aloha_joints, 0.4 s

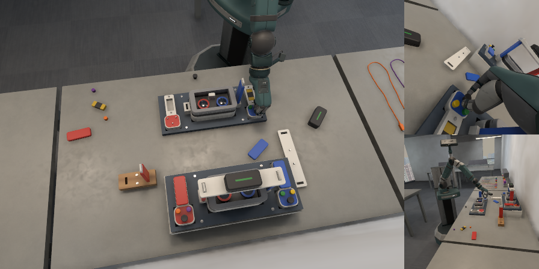R joints -55 26 113 2 -3, 367 470 59, 4 0 -100, 53 85 3, 6, tips 15 31 124, 16 60 125, 7 44 63. Torso joints 487. Base. Camera 806 658 826, -27 -28 -92, -77 64 3
[-0.968, 0.455, 1.972, 0.042, -0.051, 0.06, 0.015, 0.031, 0.124, 0.016, 0.060, 0.125, 0.007, 0.044, 0.063, 0.487, 0.000, 0.000, 0.000]

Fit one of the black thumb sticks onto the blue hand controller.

[-0.968, 0.462, 1.974, 0.033, -0.051, 0.00, 0.016, 0.037, 0.122, 0.017, 0.055, 0.123, 0.007, 0.045, 0.063, 0.487, 0.000, 0.000, 0.000]
